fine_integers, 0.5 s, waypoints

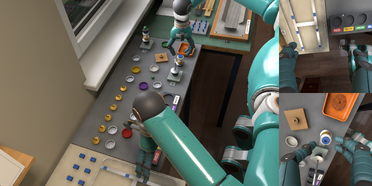R 485 -77 83, 0 0 -100, -86 -50 0, 42, tips 0 -31 146, 12 29 147, -12 29 147. L 331 460 175, 0 0 -100, 0 -100 0, 126, tips 0 75 145, 12 -74 147, -12 -74 147. Base. Camera 154 717 834, 39 -51 -77, -86 -50 -11
48535,-7660,8268,-27196,15652,-14,4245,0,-3060,14566,1152,2896,14680,-1151,2893,14656,33097,45956,17514,-31415,7,2,12610,0,7514,14544,1151,-7407,14654,-1152,-7407,14654,0,0,0

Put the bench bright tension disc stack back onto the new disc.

48544,-7655,4688,-27198,15650,-18,4234,0,-3057,14560,1151,2923,14679,-1151,2871,14657,33096,45956,17517,-31414,8,3,12610,0,7514,14545,1152,-7407,14654,-1152,-7407,14654,-2,-15,0
